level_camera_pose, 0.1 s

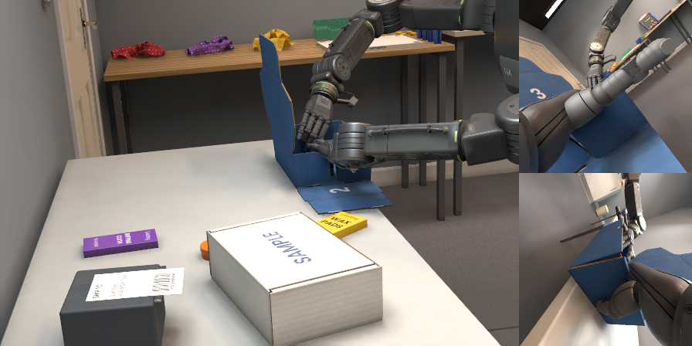R 84 447 1647, -48 86 -16, 8 -14 -99, 9, tips 11 31 104, 18 51 104, 3 54 104, -10 55 102, -23 75 92. L 130 461 1463, -7 88 47, 18 48 -86, 37, tips 103 -3 20, 17 -52 105, 2 -53 106, -15 -122 82, -34 -103 72. Base. Camera 1270, -2 29 96, 100 7 0
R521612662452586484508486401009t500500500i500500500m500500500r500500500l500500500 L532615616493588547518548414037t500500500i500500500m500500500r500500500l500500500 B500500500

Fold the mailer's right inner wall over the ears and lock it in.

R522615660451586483510486401001t503512496i500499499m500501499r500499500 L532616616493588547518548414041t497506504m500502500
